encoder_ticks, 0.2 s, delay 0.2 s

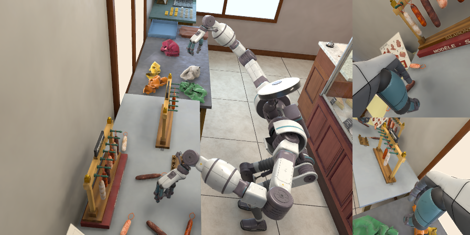R joints -22 104 95 78 112 -95 -30, 656 -604 345, 1 0 -100, 77 64 0, 37, tips 22 29 153, 30 87 155, 6 86 154. L joints 137 75 -95 105 45 -83 69, 777 582 95, 9 24 -97, -75 -62 -22, 29, tips 21 -24 153, 22 -92 155, 8 -55 93. Torso joints 276. Base. Camera 758 1468 1332, 0 -78 -62, -100 -6 8
1801,3227,3127,2932,3319,964,1705,37,22,29,153,30,87,155,6,86,154,3605,2899,971,3244,2557,1100,2832,29,21,-24,153,22,-92,155,8,-55,93,276,0,0,2048

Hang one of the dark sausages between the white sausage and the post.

1801,3227,3128,2931,3319,963,1705,37,22,29,153,30,87,155,6,86,154,3606,2904,997,3068,2673,1126,2786,29,21,-24,153,22,-92,155,8,-55,93,275,0,0,2048
